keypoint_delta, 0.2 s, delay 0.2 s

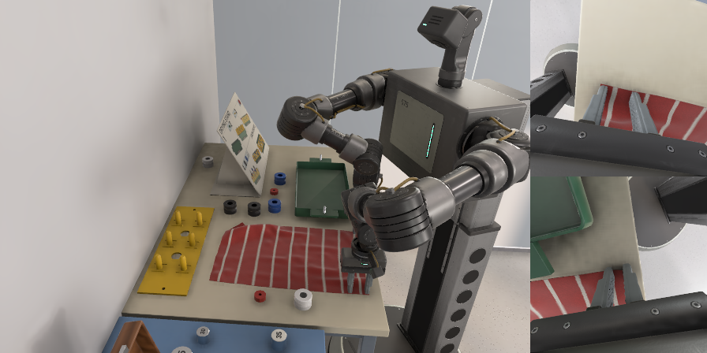R 307 825 1103, 0 100 -1, 100 0 -8, 15. L 255 825 840, 0 100 0, -100 0 8, 34. Base. Camera 838, 0 49 87, 100 0 0

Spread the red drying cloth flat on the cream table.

R503503499494500502509500501 L512503498479499501522499498 B500500500
